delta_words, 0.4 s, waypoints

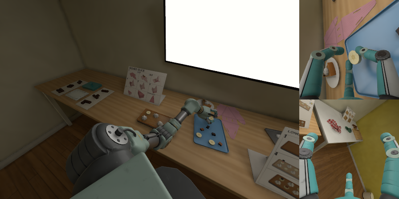R 455 40 -348, 95 29 9, 21 -40 -89, 142, tips 0 -82 147, 71 41 147, -71 41 147. L 456 549 499, 82 57 8, -20 41 -89, 32, tips 0 25 146, 19 -11 145, -22 -13 146. Base. Head 56 37. Camera 620, 0 61 79, 100 0 0

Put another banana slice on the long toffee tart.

R left 1 away 1 tipaway 0 L left 113 up 17 near 17 cw 17 tipleft 1 close 16t500496499i498501499m506505498 B500500501
